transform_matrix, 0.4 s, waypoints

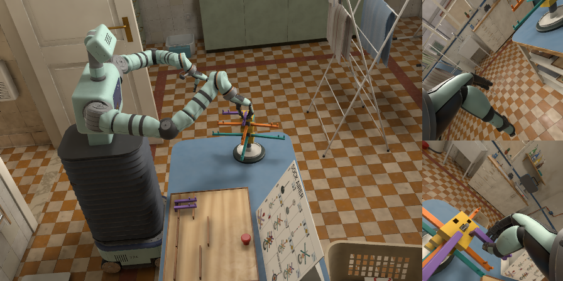R 690 -200 255, 1 -5 -100, 95 -31 3, 8, tips 13 29 104, 20 48 105, 5 50 105. L 505 242 150, 0 0 -100, -100 0 0, 81, tips 13 10 103, 18 -89 104, 3 -90 105. Base. Camera 598 -1637 1256, -4 79 -61, 99 -3 -10
right matrix: 0.313 0.950 0.011 0.690 0.948 -0.312 -0.055 -0.200 -0.049 0.028 -0.998 0.255; gripper: 0.008; thumb: 0.013 0.029 0.104; index: 0.020 0.048 0.105; middle: 0.005 0.050 0.105
left matrix: 0.001 -1.000 -0.003 0.505 -1.000 -0.001 -0.001 0.242 0.001 0.003 -1.000 0.150; gripper: 0.081; thumb: 0.013 0.010 0.103; index: 0.018 -0.089 0.104; middle: 0.003 -0.090 0.105
base: 0.000 0.000 0.000

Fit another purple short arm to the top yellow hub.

right matrix: 0.313 0.950 0.012 0.690 0.948 -0.312 -0.055 -0.201 -0.049 0.028 -0.998 0.252; gripper: 0.000; thumb: 0.014 0.038 0.101; index: 0.019 0.043 0.103; middle: 0.005 0.047 0.103
left matrix: 0.001 -1.000 -0.003 0.506 -1.000 -0.001 -0.002 0.242 0.002 0.003 -1.000 0.150
